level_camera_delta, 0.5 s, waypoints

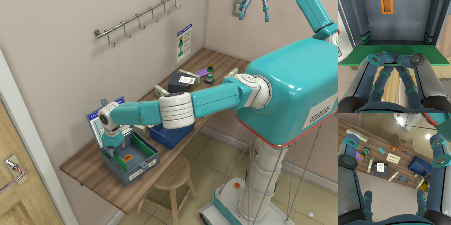R 354 476 1168, 0 100 0, -82 0 -57, 126, tips 0 -73 123, 72 0 123, 0 72 123, -72 0 123. L -224 874 748, -8 100 4, 99 9 -5, 2, tips 0 7 122, 8 0 123, 0 -8 122, -8 0 123. Base. Camera 1011, 0 66 75, 100 0 0

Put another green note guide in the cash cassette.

R500501501500500500500 L496514504494500494498t500476481i463501463m500535465r535501469 B499500500
